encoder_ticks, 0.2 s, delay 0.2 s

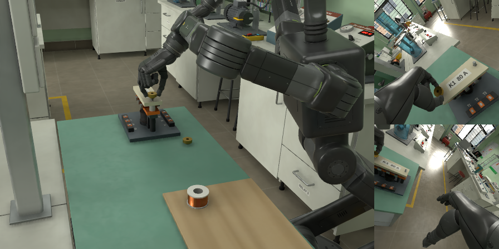R joints 13 124 23 126 105 -62 49, 415 -287 219, 0 0 -100, 100 0 0, 96, tips 15 -12 123, 21 106 124, 4 106 125, -13 107 122, -28 104 102. L joints 123 20 -96 101 75 -89 93, 531 25 141, 0 0 -100, -98 -21 0, 12, tips 15 -28 124, 15 -66 125, 6 -44 64, -10 -41 58, -22 -41 53. Torso joints 171. Base. Camera 436 1139 556, -1 -91 -42, -100 0 2
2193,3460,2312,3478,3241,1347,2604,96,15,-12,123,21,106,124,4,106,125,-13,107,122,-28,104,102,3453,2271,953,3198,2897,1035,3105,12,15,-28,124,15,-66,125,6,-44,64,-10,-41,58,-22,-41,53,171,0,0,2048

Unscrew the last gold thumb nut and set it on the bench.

2191,3460,2312,3478,3241,1348,2604,96,15,-12,123,21,106,124,4,106,125,-13,107,122,-28,104,102,3480,2211,941,3136,2944,941,3241,0,16,-33,123,16,-60,123,6,-45,65,-10,-41,58,-21,-41,52,171,0,0,2048
